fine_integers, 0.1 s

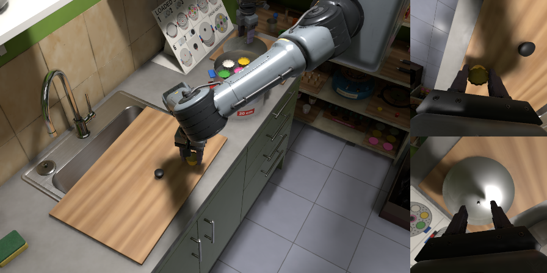R 519 -335 83, 0 0 -100, -91 42 0, 53. L 345 362 71, 0 0 -100, 96 28 0, 44. Base. Camera -163 1062 1138, 36 -56 -74, -85 -53 -1
51863,-33548,8332,-16982,26415,-17,5299,34519,36164,7061,18894,25097,0,4401,0,0,0

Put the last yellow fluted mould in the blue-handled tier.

51897,-33606,8363,-16981,26416,-29,5299,34854,30760,10796,18930,25100,-23,3432,-6,5,0
